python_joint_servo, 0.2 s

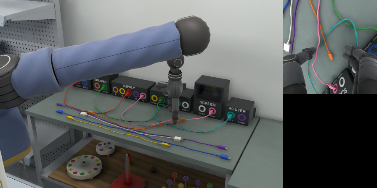R joints 108 45 -120 99 -71 10 103, 791 -344 44, 1 0 -100, 78 63 1, 85, tips 0 -55 176, 15 53 178, -15 52 178. Torso joints 675. Base. Camera -396 -1181 824, 68 60 -42, 65 -76 -2
arm.servo_j([1.892, 0.785, -2.101, 1.722, -1.238, 0.167, 1.797])
arm.gripper.move(0.085)
arm.move_thumb(0.000, -0.055, 0.176)
arm.move_index(0.015, 0.053, 0.178)
arm.move_middle(-0.015, 0.052, 0.178)
torso.move(0.675)
base.move(0.000, 0.000, 0.000)

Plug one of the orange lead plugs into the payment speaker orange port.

arm.servo_j([1.906, 0.794, -2.094, 1.734, -1.254, 0.174, 1.798])
arm.move_middle(-0.015, 0.053, 0.178)
